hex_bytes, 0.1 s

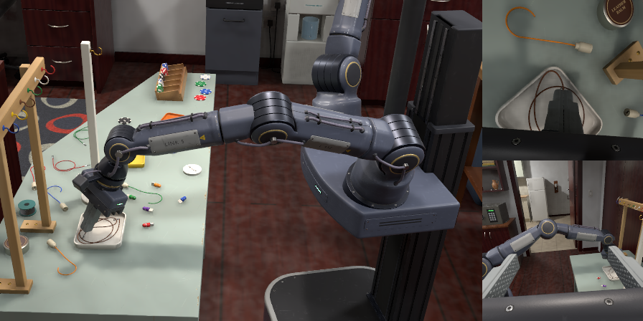R 39 472 1664, -7 7 -100, -100 -2 7, 110. L -303 883 1151, -39 92 -5, -71 -26 65, 0. Camera 924, 2 52 85, 100 -5 0

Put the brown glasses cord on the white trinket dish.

8008008008008008000007E480A816800800800FFE
